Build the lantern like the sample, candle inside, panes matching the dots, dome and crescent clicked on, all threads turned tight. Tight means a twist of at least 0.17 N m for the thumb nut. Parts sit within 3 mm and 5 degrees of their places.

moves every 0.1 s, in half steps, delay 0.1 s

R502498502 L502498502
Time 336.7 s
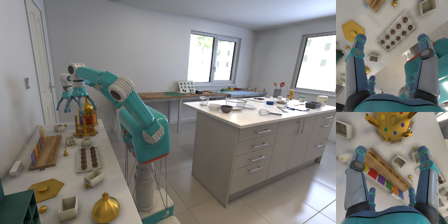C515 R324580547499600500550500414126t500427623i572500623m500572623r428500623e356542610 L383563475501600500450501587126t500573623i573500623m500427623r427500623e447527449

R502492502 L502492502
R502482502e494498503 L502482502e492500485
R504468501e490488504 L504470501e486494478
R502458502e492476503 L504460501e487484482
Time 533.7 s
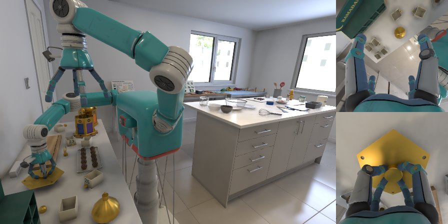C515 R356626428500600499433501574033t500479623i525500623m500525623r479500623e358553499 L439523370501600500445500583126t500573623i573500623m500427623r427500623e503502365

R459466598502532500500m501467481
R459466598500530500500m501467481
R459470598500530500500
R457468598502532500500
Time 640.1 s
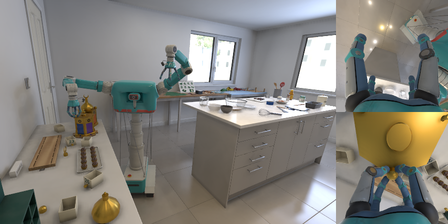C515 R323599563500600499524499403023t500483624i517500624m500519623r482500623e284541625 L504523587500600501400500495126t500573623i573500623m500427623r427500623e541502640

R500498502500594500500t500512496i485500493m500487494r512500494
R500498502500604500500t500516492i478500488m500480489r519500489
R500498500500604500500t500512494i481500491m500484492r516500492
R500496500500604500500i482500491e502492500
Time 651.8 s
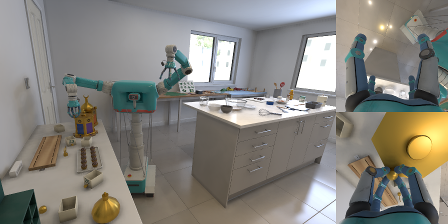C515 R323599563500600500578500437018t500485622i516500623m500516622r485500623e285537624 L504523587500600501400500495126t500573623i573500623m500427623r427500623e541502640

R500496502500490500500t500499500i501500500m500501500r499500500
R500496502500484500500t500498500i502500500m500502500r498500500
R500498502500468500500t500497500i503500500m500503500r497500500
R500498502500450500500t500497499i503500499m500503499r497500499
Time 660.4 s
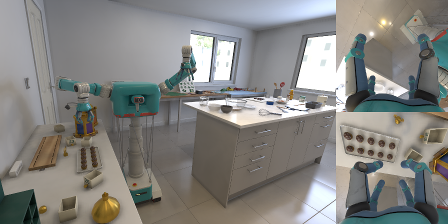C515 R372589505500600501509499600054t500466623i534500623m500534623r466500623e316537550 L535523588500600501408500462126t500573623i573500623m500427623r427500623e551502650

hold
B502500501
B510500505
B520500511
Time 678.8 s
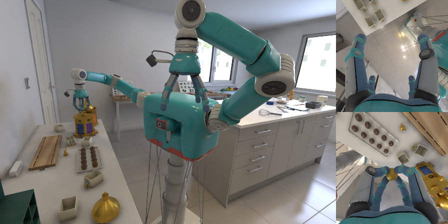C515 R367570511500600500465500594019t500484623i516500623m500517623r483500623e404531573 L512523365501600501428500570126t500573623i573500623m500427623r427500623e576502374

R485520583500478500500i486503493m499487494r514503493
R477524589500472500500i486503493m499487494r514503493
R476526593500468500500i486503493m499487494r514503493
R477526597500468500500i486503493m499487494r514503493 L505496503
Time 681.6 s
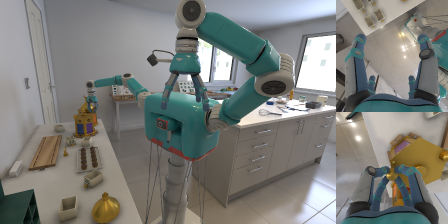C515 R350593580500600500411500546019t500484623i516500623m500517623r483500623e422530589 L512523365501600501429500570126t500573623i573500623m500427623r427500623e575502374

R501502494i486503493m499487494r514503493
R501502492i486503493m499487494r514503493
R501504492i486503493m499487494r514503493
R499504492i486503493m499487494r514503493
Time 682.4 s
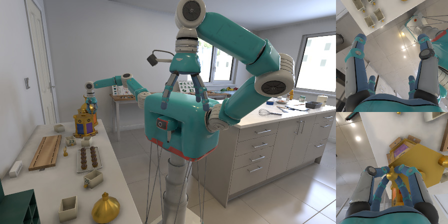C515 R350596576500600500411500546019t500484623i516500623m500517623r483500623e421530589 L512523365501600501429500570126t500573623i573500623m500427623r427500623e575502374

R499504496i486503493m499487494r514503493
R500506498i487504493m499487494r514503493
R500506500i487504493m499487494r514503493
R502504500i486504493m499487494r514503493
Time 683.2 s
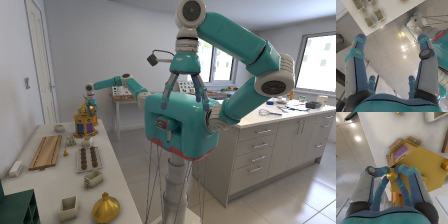C515 R350599576500600500411500546019t500484623i516500623m500517623r483500623e420530588 L512523365501600501429500570126t500573623i573500623m500427623r427500623e575502374

R500498500i487504493m499488494r514504493
Ri487504493m499488494r514504493
Ri487504493m499488494r514504493
Ri487504494m499488494r514504493
Ri487504494m499487494r514504493
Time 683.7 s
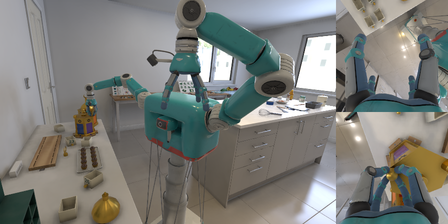C515 R350599576500600500411500546019t500484623i516500623m500517623r483500623e420530588 L512523365501600501429500570126t500573623i573500623m500427623r427500623e575502374

Ri487504494m499487494r514504493
Rt500506497i489504495m499490496r512504495
R500498500500518500500t500505498i491503496m499492497r510503496
R500498500502540500500i491503496m499490496r510503495
R500500500502564500500i491503496m499489495r511503495
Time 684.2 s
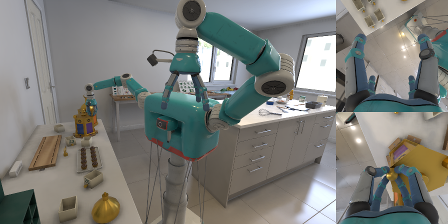C515 R350599576500600500419500558020t500483623i516500623m500517623r483500623e420530588 L512523365501600501429500570126t500573623i573500623m500427623r427500623e575502374

R500500502500582502500t500505497i491503496m499489495r511503495
R500500502500592502500t500506497i490503496m499489495r511503495
R500500502500594500500t500507497i489503495m499488495r513503494
R500498502500594500500i488503494m499487494r513503493
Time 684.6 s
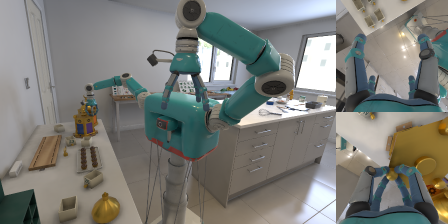C515 R350599576500600500472500596020t500484623i516500623m500517623r483500623e420529588 L512523365501600501429500570126t500573623i573500623m500427623r427500623e575502374

R500500502500594502500t500508496i486503493m499486493r514503493
R500500502500596502500i486503493m499486493r514503493
R500500502500596500500i487503494m499487494r513503494
R500500502500594500500i487503493m499488494r514503493
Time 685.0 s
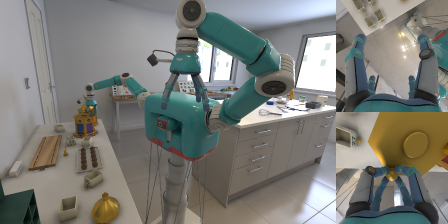C515 R350599576500600500542500591019t500484623i516500623m500516623r483500623e420528587 L512523365501600501429500570126t500573623i573500623m500427623r427500623e575502374

R500498502502594502500i487503493m499488494r513503493
R500498502502594502500i487504493m499488494r513503493
R500500502500596500500i487504494m499487494r513503493
R500500502500596500500t500506497i489503495m499489495r512503495
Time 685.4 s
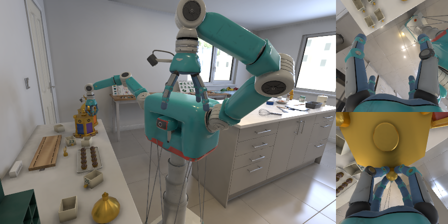C515 R350599576500600500591500540019t500484623i516500623m500517623r483500622e420528587 L512523365501600501429500570126t500573623i573500623m500427623r427500623e575502374

R502500502500594502500t500507497i488503495m499489495r512503495
R502500502500594502500t500508496i487504494m499487494r514503494
R502500502500594500500i487504493m499486493r514503493
R502500502500596500500i487504493m499486493r514503493
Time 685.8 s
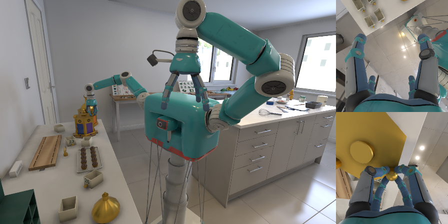C515 R350599576500600500596500470019t500484623i516500623m500516623r483500623e420527586 L512523365501600501429500570126t500573623i573500623m500427623r427500623e575502374

R502500502500596500500i487504494m499487494r514503493
R502500502500594500500i487504494m499488495r513503494
R502500502502594500500i487504494m499488494r514503493
R502500500502594500500i487504494m499488495r513503494
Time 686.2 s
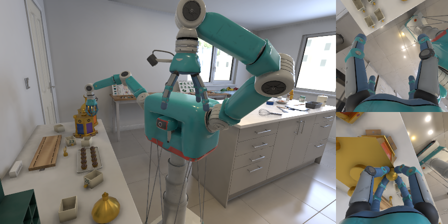C515 R350599576500600500552500415019t500484622i516500623m500517623r483500623e419526586 L512523365501600501429500570126t500573623i573500623m500427623r427500623e575502374

R502500500500594502500i487504494m499487494r514503493
R502500500500596502500i487504494m499487494r513503494
R502500500500596500500i487504494m499488495r513503494
R502500500500594500500i487504494m499487494r513503494
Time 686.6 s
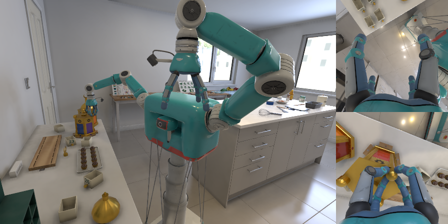C515 R350599576500600500492500400019t500484623i516500623m500516623r483500623e420525585 L512523365501600501429500570126t500573623i573500623m500427623r427500623e575502374

R502500500500594500500i487504494m499488495r513503494
R502500500500594500500i487504494m499487494r513503494
R500500500500594500500i487504494m499488494r514503493
R500500500500586502500i487504494m499487494r514504494
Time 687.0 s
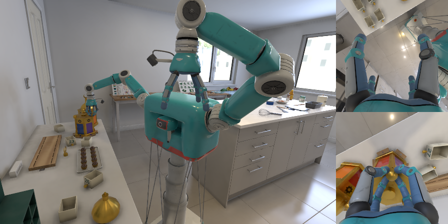C515 R350599576500600500423500437019t500484622i516500623m500517623r483500623e419524584 L512523365501600501429500570126t500573623i573500623m500427623r427500623e575502374

R500500500500552502500i487504494m499488495r514504494
Ri487504494m499488495r514504494
Ri487504494m499488494r514504493
Ri487504494m499486493r514504493
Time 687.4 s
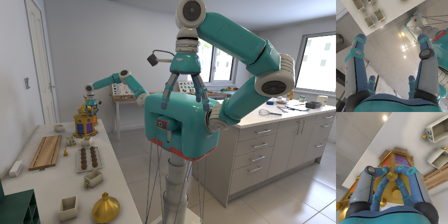C515 R350599576499600500410500456019t500484622i516500623m500517623r483500623e419523584 L512523365501600501429500570126t500573623i573500623m500427623r427500623e575502374

Rt500505498i491503496m499490496r510503496
R502500500500498498500t500502499i497501499m500497499r503501499
R502500500500494498500t500499500i501500500m500501500r499500500
R500500500500488500500t500498500i502500500m500502500r498500500
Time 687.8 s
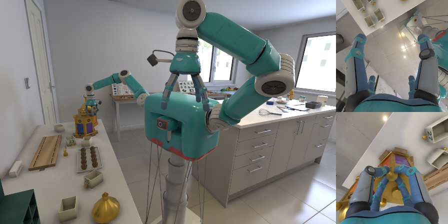C515 R350599576500600500411500455021t500483623i517500623m500518623r482500623e419523584 L512523365501600501429500570126t500573623i573500623m500427623r427500623e575502374

R500500500500478500500t500496500i503500500m500503500r497500500
R500500500500464500500t500496500i504500500m500504500r496500500
R500498500500446500500
R500496500498422500500t500498500i504500500m500503500
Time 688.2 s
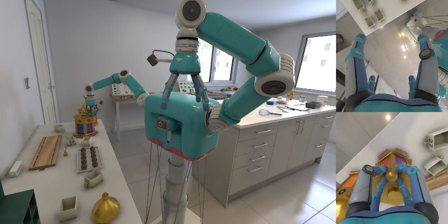C515 R350600576500600501426500433029t500479623i520500623m500521623r478500623e419524584 L512523365501600501429500570126t500573623i573500623m500427623r427500623e575502374

R502496500498404500500
R500498502500398500500t500499500r499500500
R500498502500396498500
R500498500500396498500
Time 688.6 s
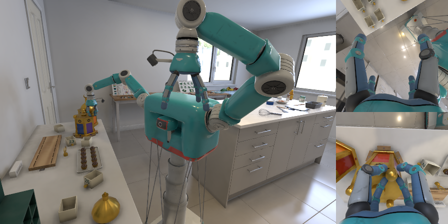C515 R350600576500600500482500402032t500478623i523500623m500523623r477500623e419524584 L512523365501600501429500570126t500573623i573500623m500427623r427500623e575502374

R500498500500396500500e503508508
R502498500500396500500
R502496500500396500500
R500498502500396498500
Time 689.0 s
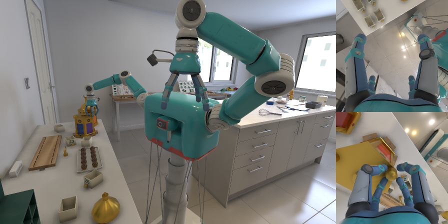C515 R350600576500600500565500424032t500477623i523500623m500523623r477500623e419525585 L512523365501600501429500570126t500573623i573500623m500427623r427500623e575502374

R500498502500396498500
R500498500500396500500
R500496502500396500500
R502496502500396498500
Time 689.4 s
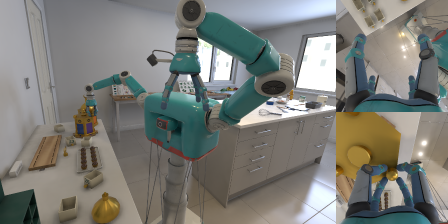C515 R350600576500600501600500493032t500477623i523500623m500523623r477500623e419525585 L512523365501600501429500570126t500573623i573500623m500427623r427500623e575502374

R500498500498396498500
R500498500498396500500
R500498500500394500500
R502496502500394500500e501508506
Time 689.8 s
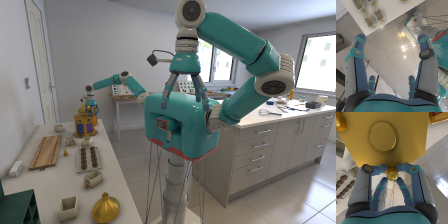C515 R350600576500600500575500566032t500477623i523500623m500523623r477500623e419526586 L512523365501600501429500570126t500573623i573500623m500427623r427500623e575502374

R502498500500396498500
R500498500500396498500
R500498502500396498500
R500498502498396500500
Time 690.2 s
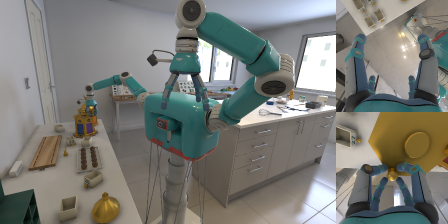C515 R350600576500600500505499600032t500477623i523500623m500523623r477500623e419527586 L512523365501600501429500570126t500573623i573500623m500427623r427500623e575502374

R500498502498396500500
R500496500500396500500
R500496500500396498500
R502498500500396498500
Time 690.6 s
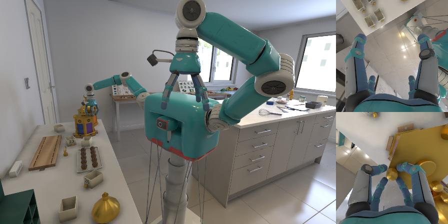C515 R350599576500600500433500574032t500477623i523500623m500523623r477500623e420527586 L512523365501600501429500570126t500573623i573500623m500427623r427500623e575502374

R502498502500396500500
R500498502500396500500
R500498500500406498500e499510504
R500498500500444498500
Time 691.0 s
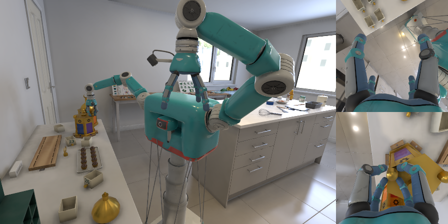C515 R350599576500600500400500508032t500477623i523500623m500523623r477500623e420528587 L512523365501600501429500570126t500573623i573500623m500427623r427500623e575502374

R500498500500480500500
hold
hold
hold
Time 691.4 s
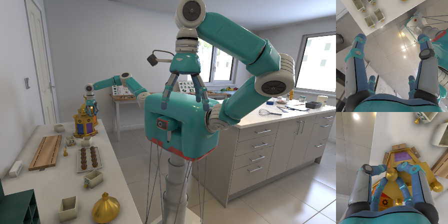C515 R350600576500600501400500499032t500477623i523500623m500523623r477500623e420528587 L512523365501600501429500570126t500573623i573500623m500427623r427500623e575502374

Ri499500500m500499500r501500500
R500496502500502500500t500504500i495500500m500495500r505500500
R500496502500506500500
R502498502500512500500t500504500i494500500m500495500r505500500
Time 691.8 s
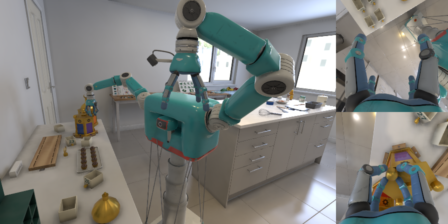C515 R350599576500600501400500501026t500480623i520500623m500520623r480500623e420528587 L512523365501600501429500570126t500573623i573500623m500427623r427500623e575502374

R502500500500518500500t500504501i494500500m500495500r505500500
R500498500500532500500t500504501i494500500m500495500r505500500
R500498500500550500500t500505500i500500499m500500499r501500499
R500498502500574502500t500505496i490500495m500491495r509500495
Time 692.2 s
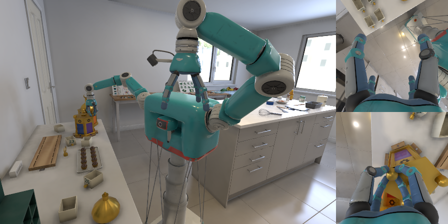C515 R350599576500600500403500526021t500483624i517500624m500518624r482500624e420528587 L512523365501600501429500570126t500573623i573500623m500427623r427500623e575502374

R500500502500594502500t500511493i482500490m500482490r518500490
R500498502500604502500t500515490i475500485m500476486r524500486
R500496500500606502500t500515492i476500486m500477487r522500487
R500496502500604502500
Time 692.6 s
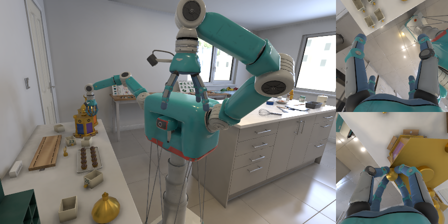C515 R350600576500600500447500585019t500484622i516500623m500516622r484500622e420527586 L512523365501600501429500570126t500573623i573500623m500427623r427500623e575502374

R500496502500604502500m500478488
R500496500500604502500
R500496500500604500500e500502500
R500496500500606500500
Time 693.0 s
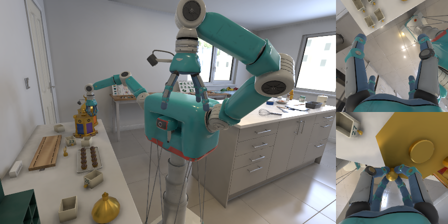C515 R350600576500600500523500597019t500484622i516500623m500516623r484500623e419527586 L512523365501600501429500570126t500573623i573500623m500427623r427500623e575502374

R502496500500606502500
R502496500500604502500
R500496500500604500500
R500496500500604500500
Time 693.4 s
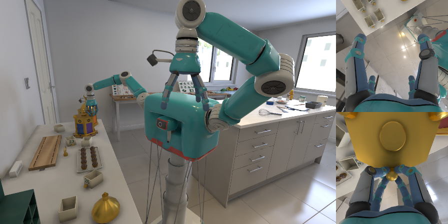C515 R350600576500600500585500552019t500484622i516500623m500516623r484500622e419526586 L512523365501600501429500570126t500573623i573500623m500427623r427500623e575502374

R502496500500604502500
R502496500500604502500e502500502
R500496500500604502500
R500496500502604500500
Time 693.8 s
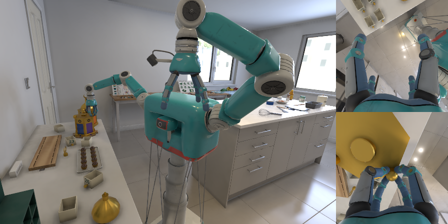C515 R350600576500600500597500476019t500484622i516500623m500516623r484500622e419526585 L512523365501600501429500570126t500573623i573500623m500427623r427500623e575502374

R500496500500606500500
R500498500500606502500
R500496500500604502500
R500496500500604500500
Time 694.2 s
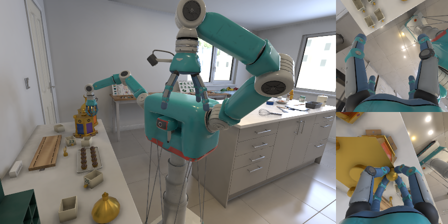C515 R350600576500600500551500414019t500484622i516500623m500516623r484500622e419525585 L512523365501600501429500570126t500573623i573500623m500427623r427500623e575502374

R500498500500604500500
R500498500502604502500e500502502
R500496500502604502500
R500496500500606500500
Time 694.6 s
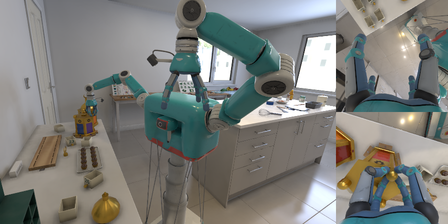C515 R350600576500600501475500403019t500484623i516500623m500516623r484500622e419525585 L512523365501600501429500570126t500573623i573500623m500427623r427500623e575502374

R500498500500606500500
R500498500500604502500
R500496500500596502500
R500496500500562500500
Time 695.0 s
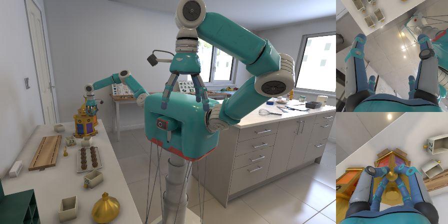C515 R350600576500600500415500448019t500484623i516500623m500516623r484500622e419523584 L512523365501600501429500570126t500573623i573500623m500427623r427500623e575502374

hold
hold
hold
R500498500500498500500t500508496i488500494m500489495r511500495
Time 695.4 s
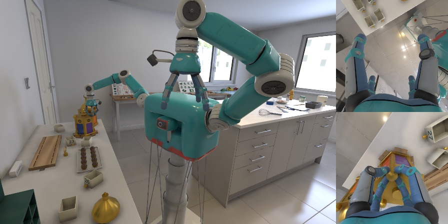C515 R350600576500600500410500457019t500484623i516500623m500516623r484500622e419523583 L512523365501600501429500570126t500573623i573500623m500427623r427500623e575502374

R500498500500496500500t500499500i499500500m500499500r501500500
R500496500500490500500t500498500i501500500m500501500r499500500
R500498500500482500500t500498500i502500500m500503500r498500500
R500498502500466500500t500497499i503500499m500504499r497500499
